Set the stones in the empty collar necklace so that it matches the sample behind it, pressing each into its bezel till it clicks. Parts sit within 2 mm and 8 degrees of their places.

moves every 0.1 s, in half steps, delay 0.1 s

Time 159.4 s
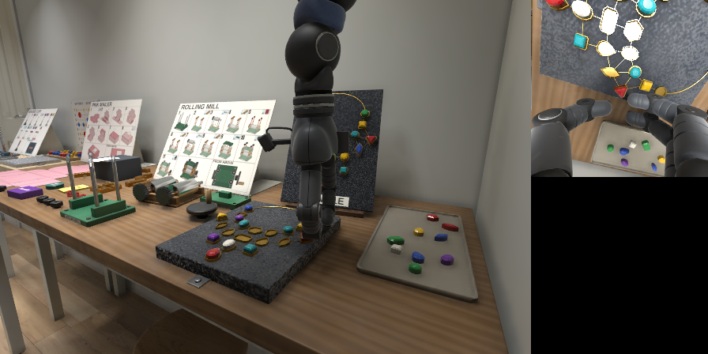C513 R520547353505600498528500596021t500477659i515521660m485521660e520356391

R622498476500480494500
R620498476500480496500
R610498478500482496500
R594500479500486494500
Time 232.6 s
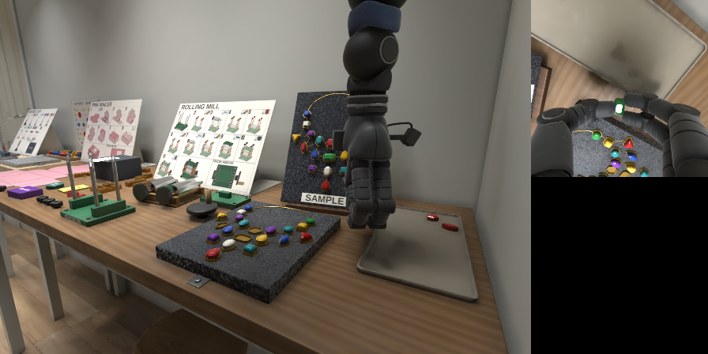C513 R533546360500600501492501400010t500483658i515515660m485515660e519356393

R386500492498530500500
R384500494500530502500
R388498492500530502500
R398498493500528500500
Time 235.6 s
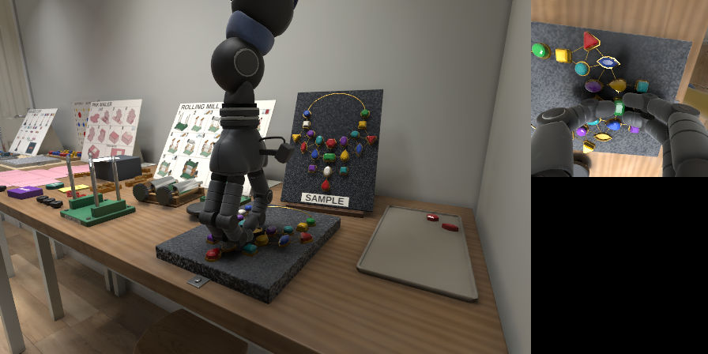C513 R487551357500600500450500413009t500483658i515514660m485515660e519365393

Ri500504500
hold
Rm500503501
R498498496m500503501
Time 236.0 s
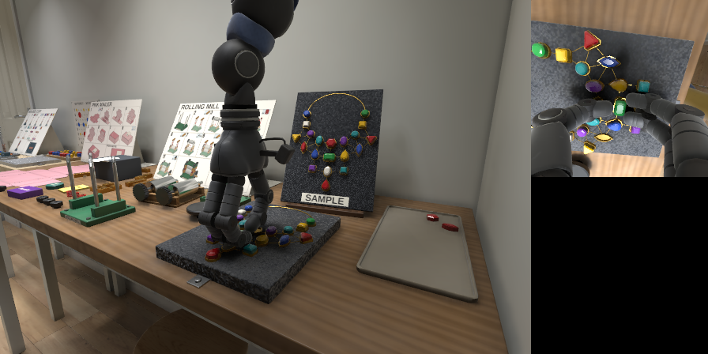C513 R487551357500600500450500413016t500479658i515518660m485517659e519365393

Rm500504502
hold
hold
R498486496496500504500
R496474494490500506500m500504502
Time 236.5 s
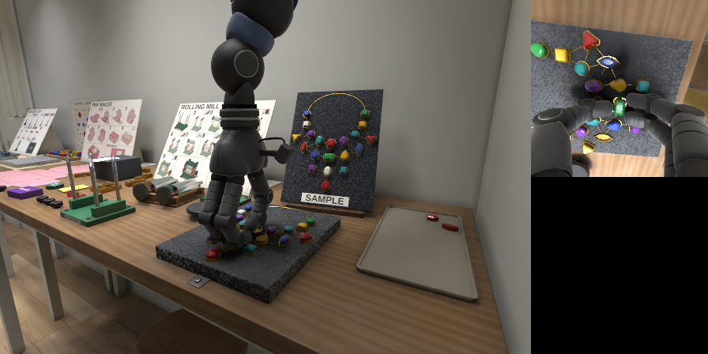C513 R487551357500600499450500413018t500479658i515519660m485519660e519365393

R488478482488500506500i500501500m500501500
R478492472488500508500m500499499
R484502478m500498499
R494508490
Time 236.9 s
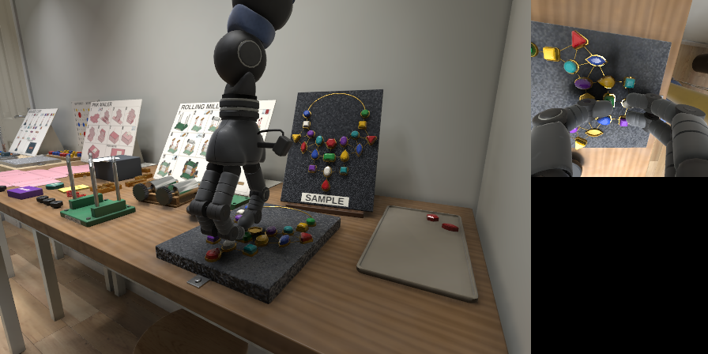C513 R484548353495600491450490414019t500479658i515519660m485521660e519361393

R498514496
R498516498
R498516498
R496516496t500498504
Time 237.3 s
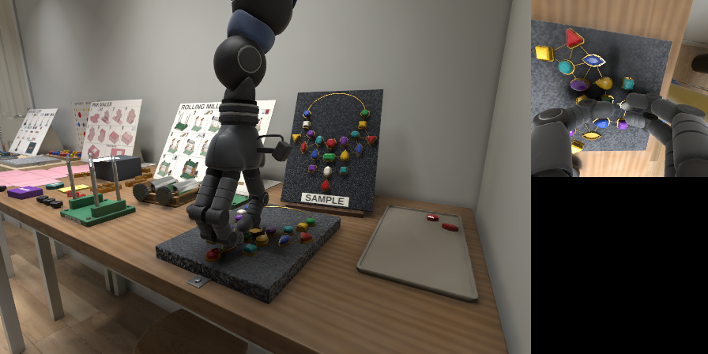C513 R485550353495600492450490414016t500481655i515519660m485520660e519363393

R496514496t500497505
Rt500496507
hold
Rt500495508
R496510496t500494509
R496498494504500496500t500493509
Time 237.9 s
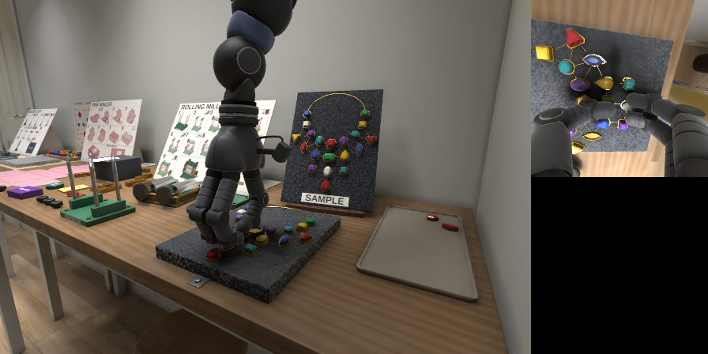C513 R485550353496600492450491414015t500482655i515519660m485519660e519364394

R498488494512500492500t500491509i500502500m500502500
R518486500512498494500t500490507
R544486511508500496500
R572490517t500497500
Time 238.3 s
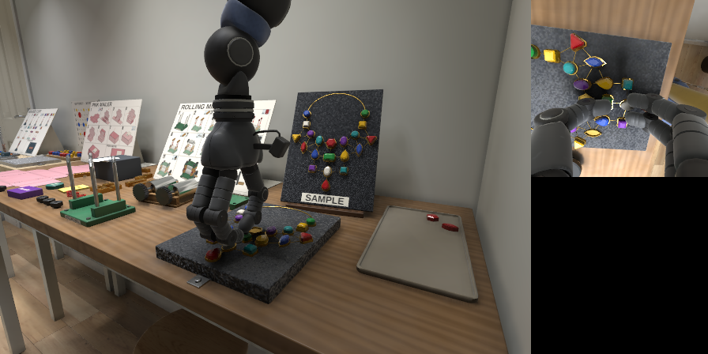C513 R486548353499600499450498413023t500475663i515521660m485521660e519363393

R592494521t500503496
R606496526t500505495e502472492
R610496530t500505495
R612498532
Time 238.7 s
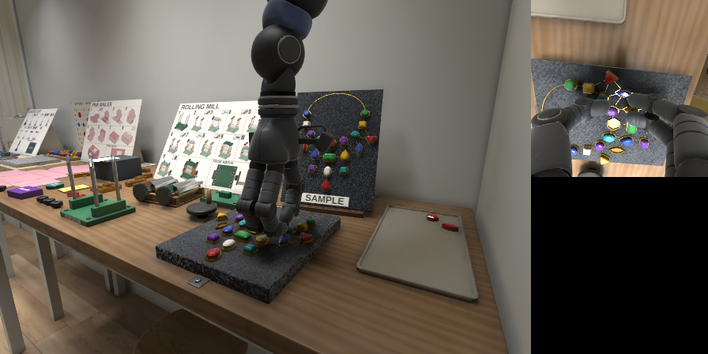C513 R504547357500600500450500413024t500475661i515521660m485521660e519357393

R616496530t500501499
R612496530
R612496532
R612498534
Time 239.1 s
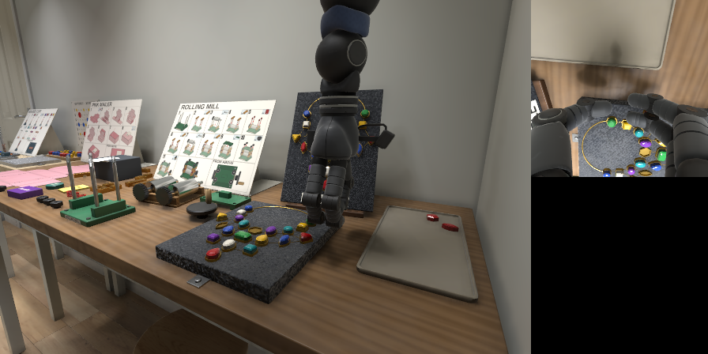C513 R529547365500600500450500413022t500477659i515521660m485521660e519354392

R612498534500498498500
R610496534500486498500
R609496538502472498500
R609496540502456500500
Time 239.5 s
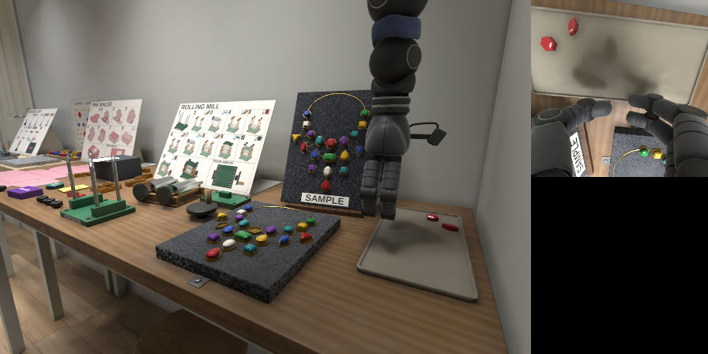C513 R553547372500600499453499411022t500477659i515521660m485521660e519357393

R605498540500446500500
R593500539500444498500
R577502537502450498500
R554506531502462498500
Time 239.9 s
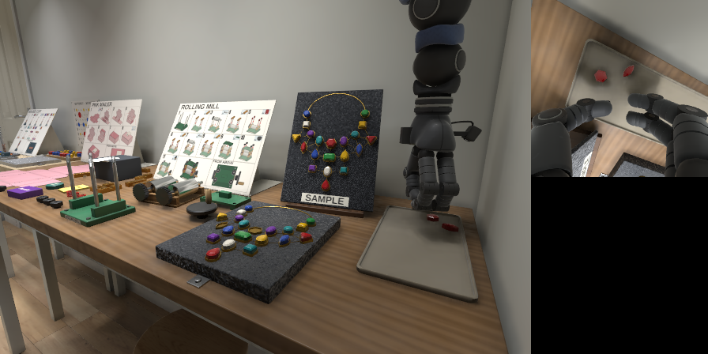C513 R573547380499600499483499401022t500477659i515521660m485521660e519364393

R534510524502474498500
R516508516502484498500
R508502508500492498500
hold
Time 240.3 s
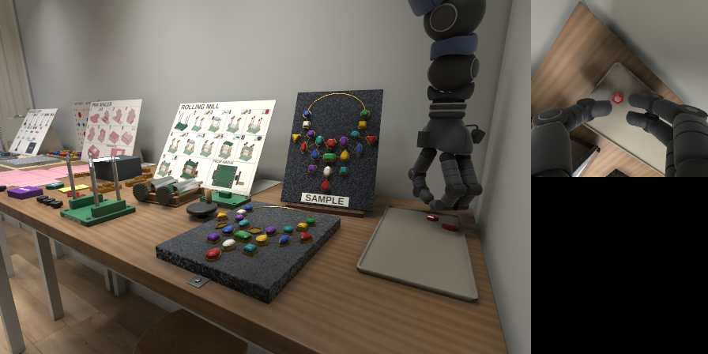C513 R584549387499600500510500401022t500477659i515521660m485521660e519370393

hold
hold
R498498500
hold
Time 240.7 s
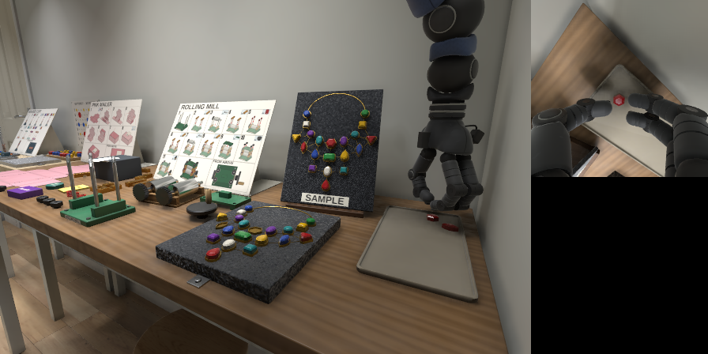C513 R584549388500600500511500401022t500477659i515521660m485521660e519370393

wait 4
R496496500
hold
hold
hold
R498504500
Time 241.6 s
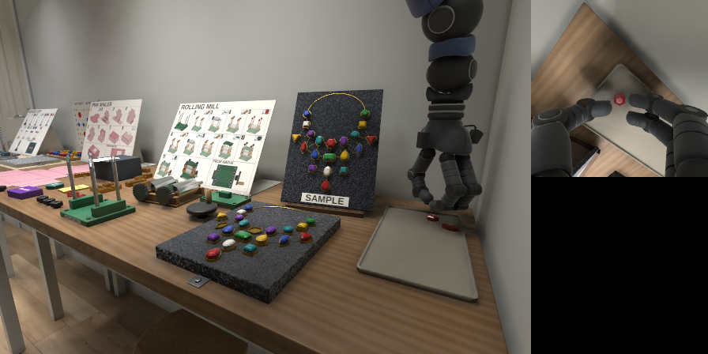C513 R584549388500600500511500401022t500477659i515521660m485521660e519370393

R498512500502502500500
R496518498502504500500
R496518498500504500500
R498516500
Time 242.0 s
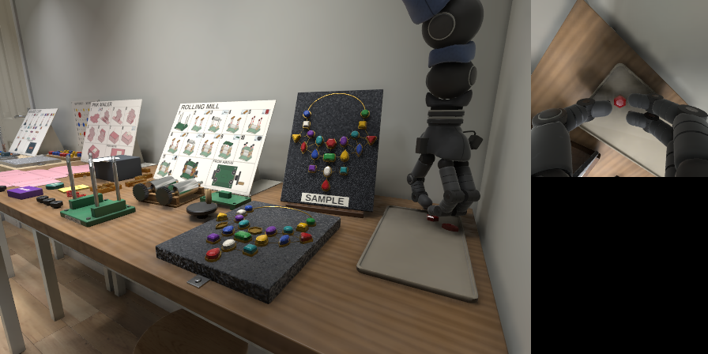C513 R584553388500600500509500400022t500477659i515521660m485521660e520373393

R500512500
R498508498
R498504498
hold
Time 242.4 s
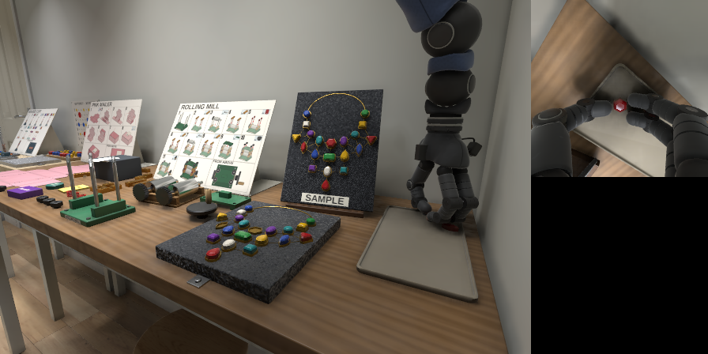C513 R584556388500600500509500400022t500477659i515521660m485521660e520376392

hold
Rt500504500i500496500m500496500
Rt500505500i500495500m500495500
Ri500495500
Rt500504500i500495500m500495500
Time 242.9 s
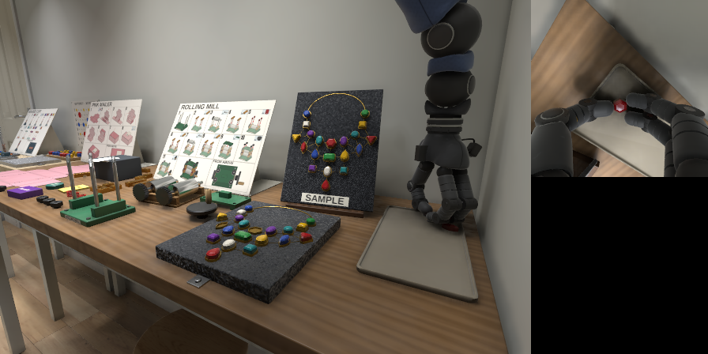C513 R584556388500600500509500400015t500481659i515518660m485518660e520377392

Rt500503500i500495500m500495500
Rt500503500i500495500m500495500
Rt500499500i500494500m500501500
Ri500494499m500501499
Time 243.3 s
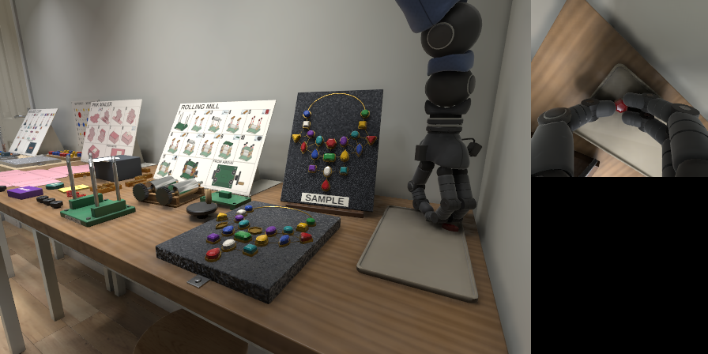C513 R584556388500600500509500400009t500483660i515514661m485514661e520377392

Rt500499499i500493499
Rt500502498i500499498m500498499
Rt500505498i500499498m500496499
hold
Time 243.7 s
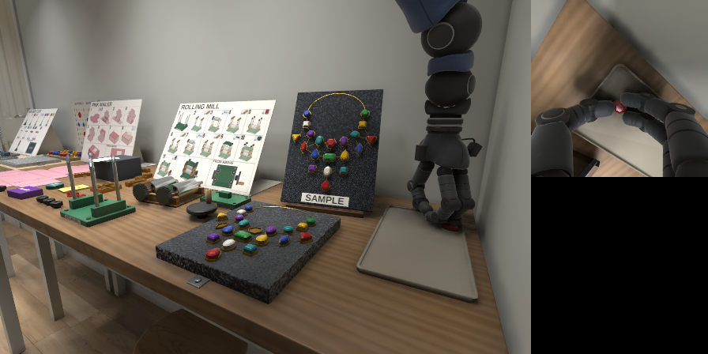C513 R584556388500600500509500400009t500482659i515511661m485515660e520377392

Ri500498499
Rm500495498
Rt500505498i500497498m500494498
hold
Rt500506497i500496498m500493497
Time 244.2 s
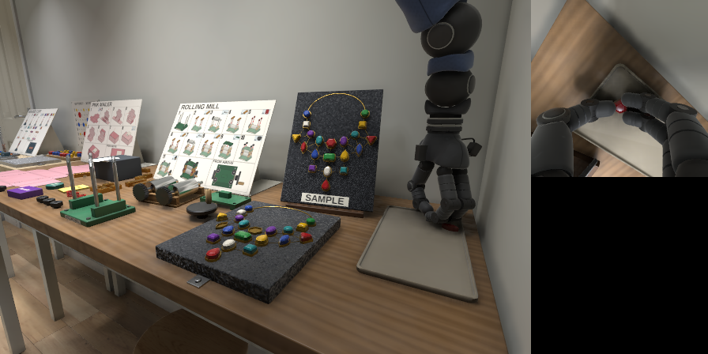C513 R584556388500600500509500400008t500483659i515512661m485515660e520377392

R498496498
R498488498i500495497
R496476496500502500500i500496498
R482468484500514500500t500505498m500494497
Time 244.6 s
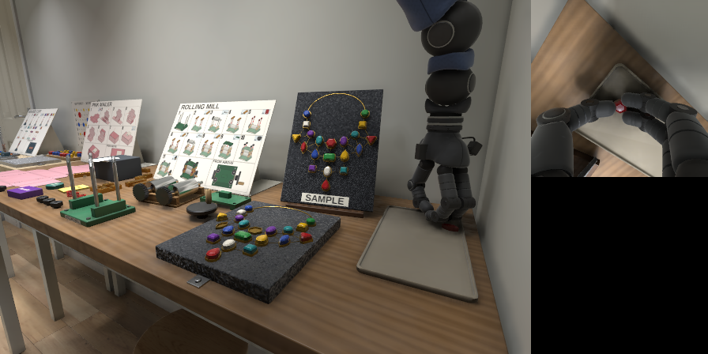C513 R584554388500600500509500400008t500483659i515512661m485515661e520376392

R465466465500530500500i500497498
R439464453500546500500
R415468447500558500500t500505497
R397480452500560500500t500506497i500496498m500493497e500460496
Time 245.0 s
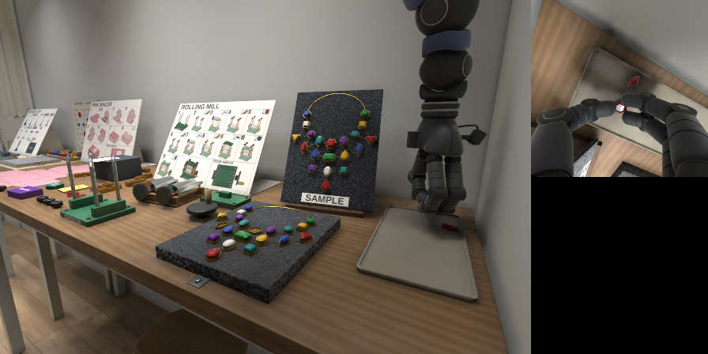C513 R575548380500600500483500401008t500483659i515512661m485515661e519367393

R389492458500554500500t500507496m500493496e502470492
R380498466500542502500i500495497m500492496
R380498470498530502500
R378500476498518502500
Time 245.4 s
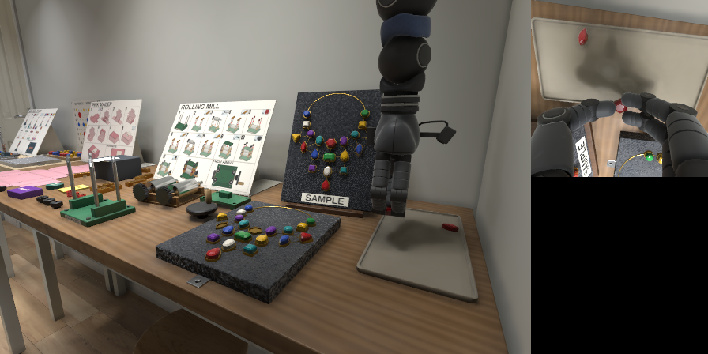C513 R551546372500600501449501414008t500483659i515512660m485515661e519357392

R380498480500508500500
R376498482t500506497i500496498m500493496
R376498486t500505497i500497498m500494496
R376500488498500502500
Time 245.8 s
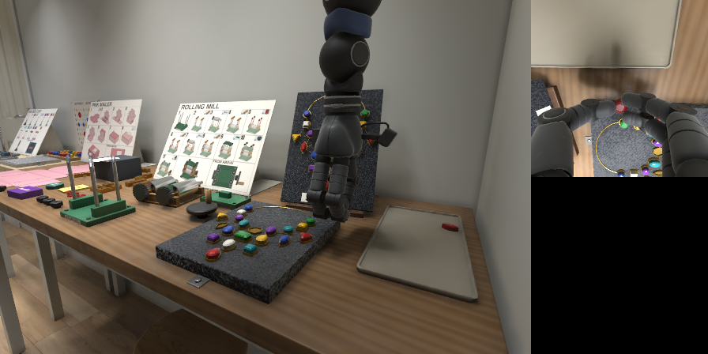C513 R529546368501600501444501417008t500483659i515512660m485515661e518353392

R380500490
R390500492i500497499
R410498493
R430500495
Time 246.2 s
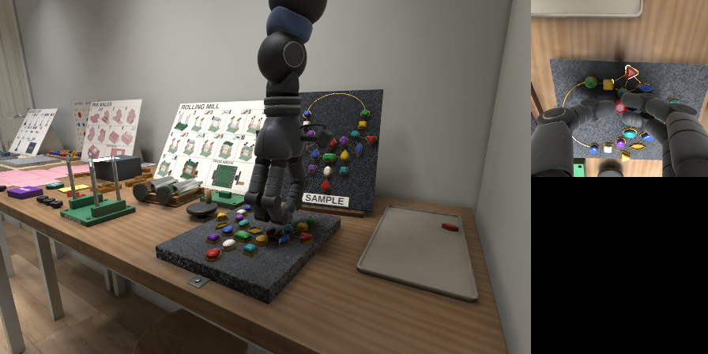C513 R501546365500600500444500417008t500483659i515512660m485515660e518354393

R454502495
R472502498
R486500498
R492498498
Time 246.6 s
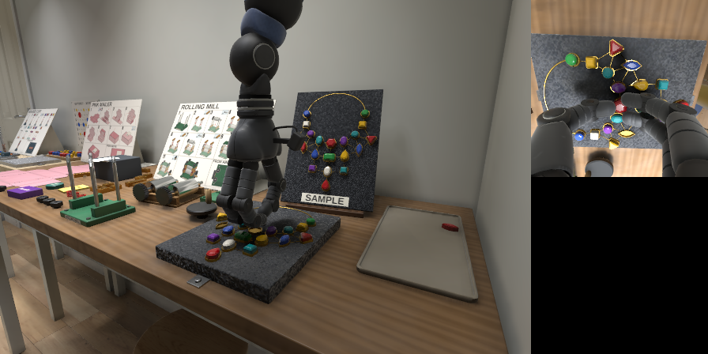C513 R493547365500600500444500417008t500483659i515512661m485515660e519357393

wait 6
R500498498
hold
hold
hold
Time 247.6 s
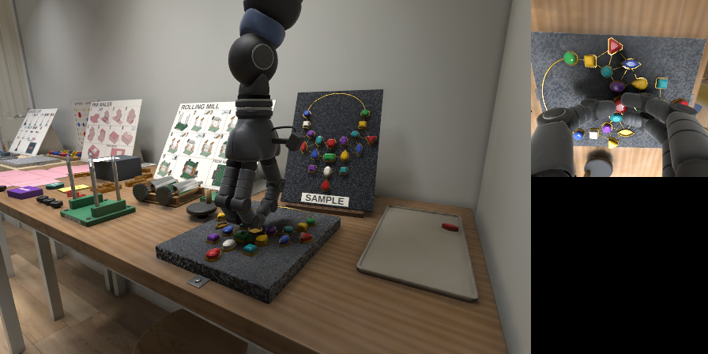C513 R492547365500600500444500417008t500483659i515512661m485515660e519357393

R500504498500498500500
R500510498500496500500
R498512498
R498510498502498500500
R500508498
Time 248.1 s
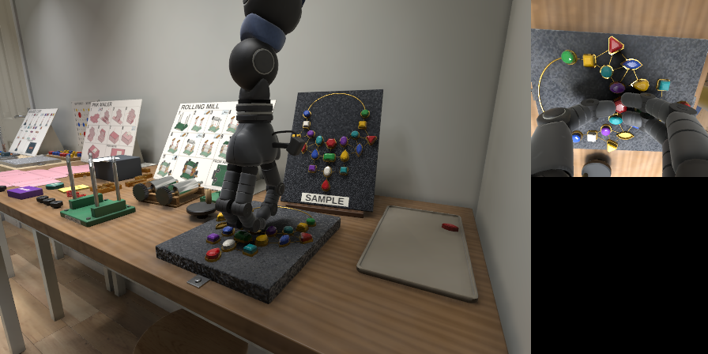C513 R492549365500600500445500416008t500483659i515512661m485515660e519359393

R500506498t500504498i500498499m500495497
Rt500501500i500499500m500498499
Rt500499500i500501500m500501500
Rt500497500i500502500m500502500
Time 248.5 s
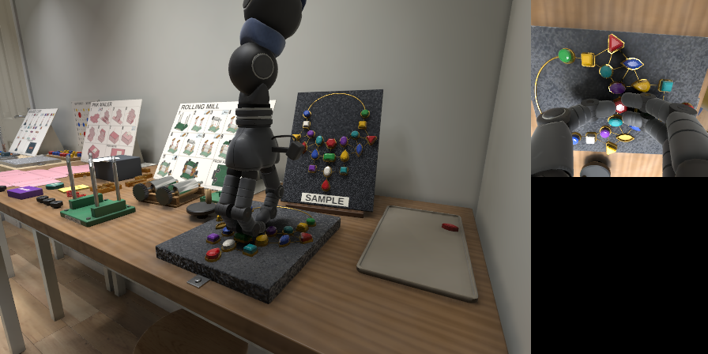C513 R492550365500600501446500416008t500483659i515512661m485515660e519361394

Rt500496500i500504500m500504500
Rt500495501i500505500m500505501
Rt500496500i500508500m500507501
R500500496t500498500m500508501
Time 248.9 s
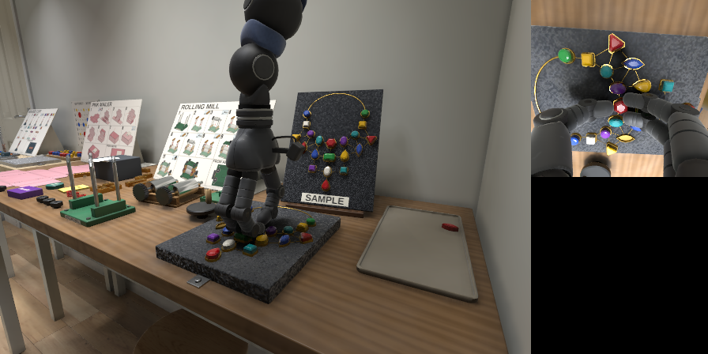C513 R492551365500600500446500416013t500480659i515514661m485516659e519361394

Rm500508501
Ri500502500m500507502
Rm500507503
hold
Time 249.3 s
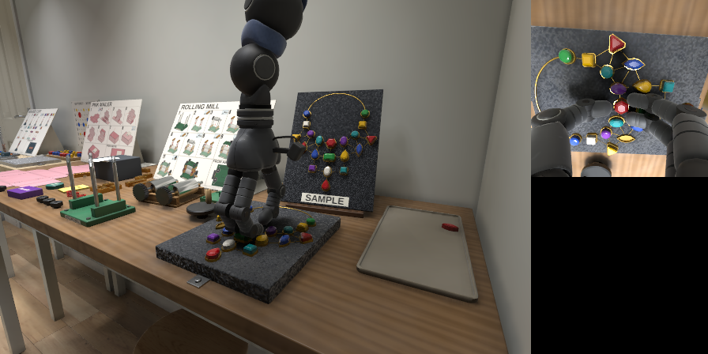C513 R492551365499600500446500416021t500477659i515521660m485521658e519361394

Ri500501499
hold
Rm500506504
R498498494
R498486494496500502500i500500501
R494476490490498504500m500506504
R484480478488498506500m500501502
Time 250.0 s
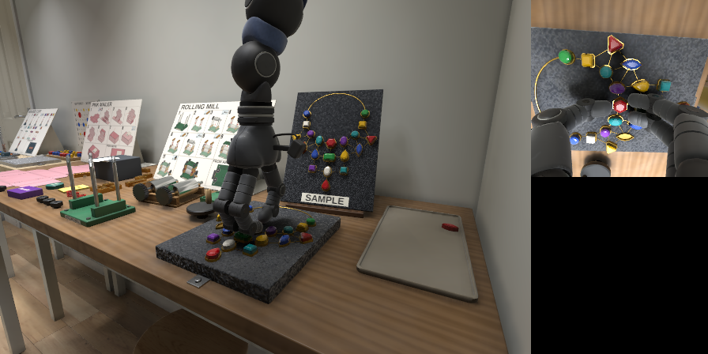C513 R492549365498600498446497416024t500477659i515522660m485526662e519360393

R476490468490500508500m500496499
R482502476494500504500m500494498
R492510490m500495497
R496514498498500500500
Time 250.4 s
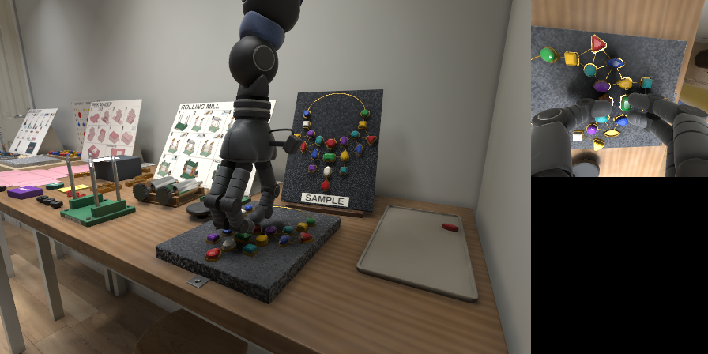C513 R489548360495600492446490416023t500477659i515522660m485523662e518358393

R498516500
R498516498
R498516496
R498514496t500497505
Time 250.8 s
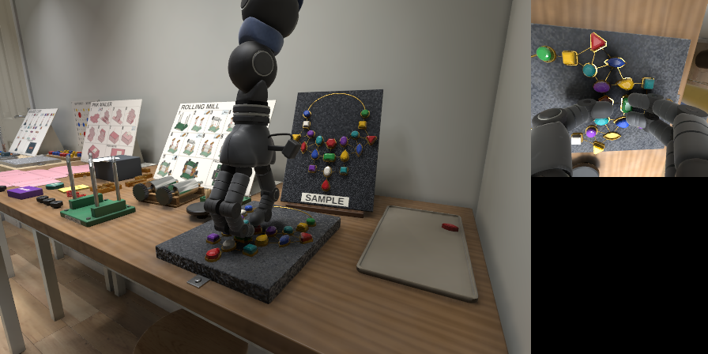C513 R489550360495600492446491416019t500480655i515521660m485521660e519360394

Rm500500501
Rt500496506
Rt500495507
R498512496500500502500i500499500
R498500496506500498500t500494508
R500488494510502492500t500498506i500497500m500497501
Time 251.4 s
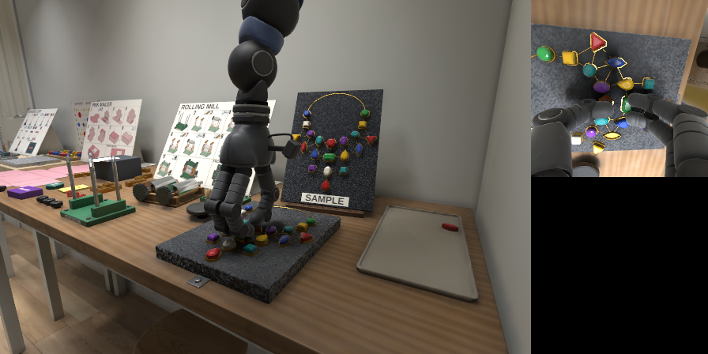C513 R489549360495600493446492416019t500480656i515521660m485521660e519360394

R514484498510514492500t500498502m500498500
R530484502508530496500t500504497i500496498m500496498
R552488507506550498500t500507495i500494498m500494498e504484490
R568494507504564500500t500502499i500499500m500499500
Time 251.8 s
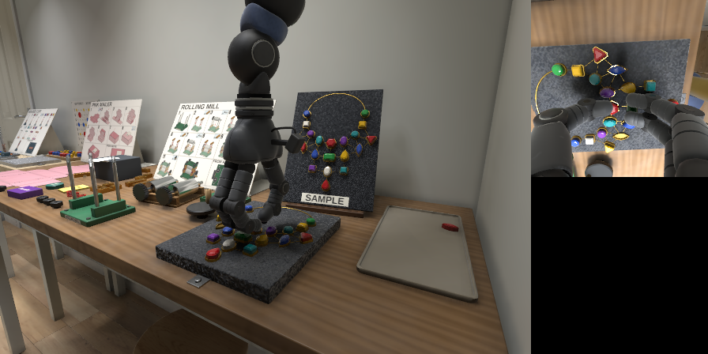C513 R494547360500600500434500425016t500479659i515518659m485518660e519359393

R578496509504572502500i500501501m500501501
R586496509502576502500
R588496511502578500500
R586498511504580500500
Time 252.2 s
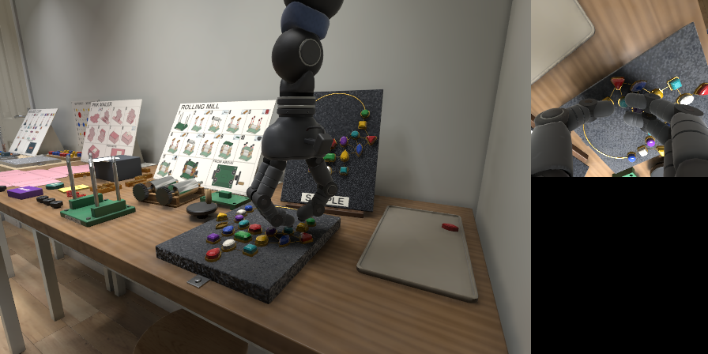C513 R511547363499600502405500470014t500481658i515517660m485518660e519355392

R584498511504578498500
R586498511504578498500
R586496513504580498500
R584496511504578498500
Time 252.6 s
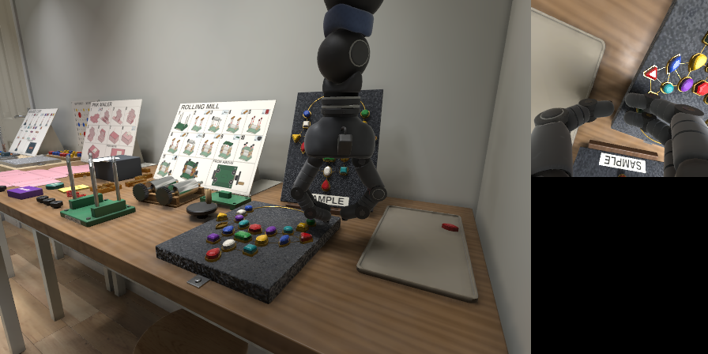C513 R529547366501600505404500528015t500480658i515518660m485518660e519355391

R586496511502578498500
R584498511502578498500
R586498513502580496500
R582498513502578496500
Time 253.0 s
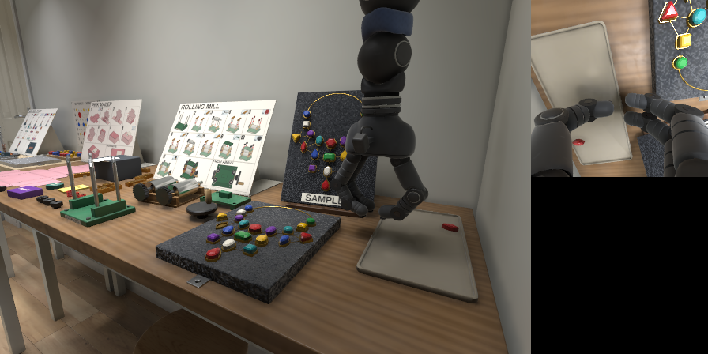C513 R548547369504600504435500576015t500480658i515518660m485518660e520356391

R584496513502580496500e506520492
R582496511502578496500
R584496511500578496500
R582496511500576496500
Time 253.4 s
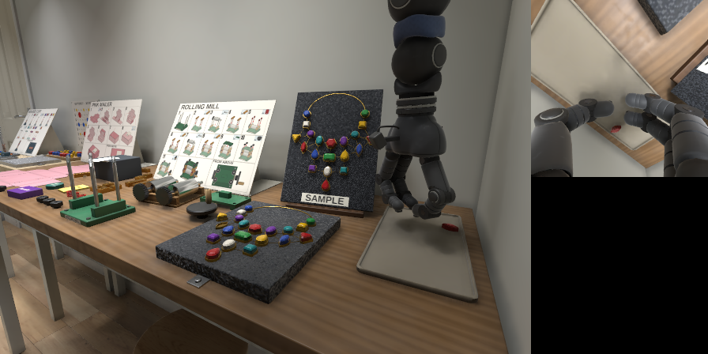C513 R566547372508600501488500599015t500480658i515518660m485518660e521358390

R574502513500570496500
R564506509498560496500
R546508509498544496500
R530508504500530496500
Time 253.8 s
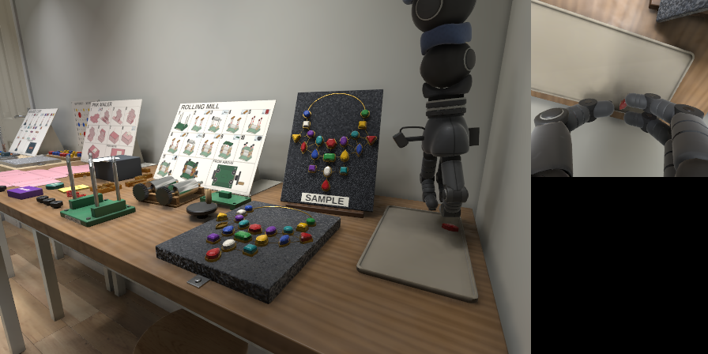C513 R582548374509600496536501593015t500480658i515518660m485518660e521363390

R518504502500518496500
R506500500500508498500
R500498500
hold
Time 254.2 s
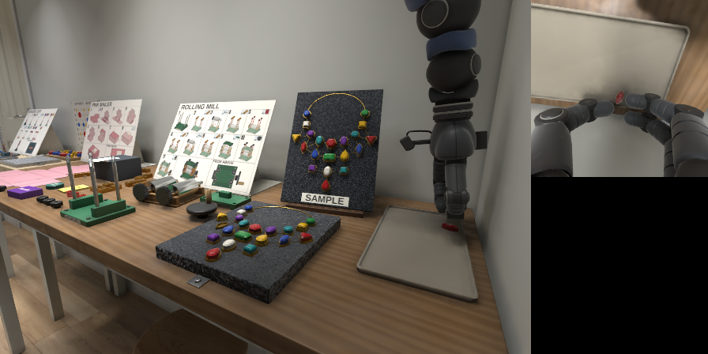C513 R585549375510599495546500589015t500480658i515518660m485518660e521367390

R498498500
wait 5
R498496500
hold
hold
hold
R496504500500504500500
R496512500500508500500
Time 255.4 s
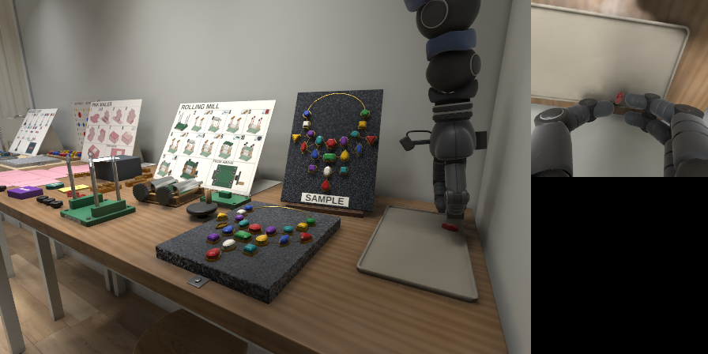C513 R585549375510599495546500589015t500480658i515518660m485518660e521367390

R498520498
R498520498502504500500
R498516500502504500500
R498512498
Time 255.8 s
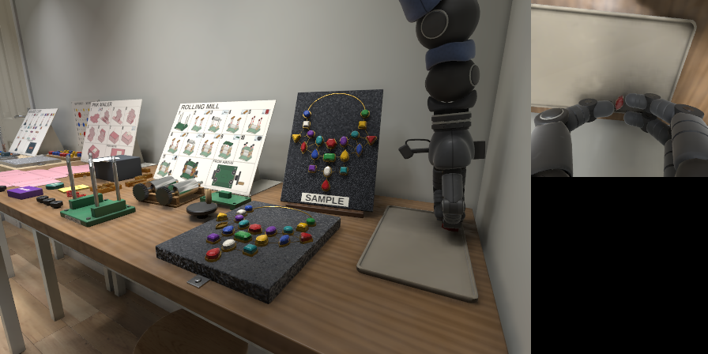C513 R585553375509599495550500587015t500480658i515518660m485518660e521371391

R498508498
R498504498
hold
hold
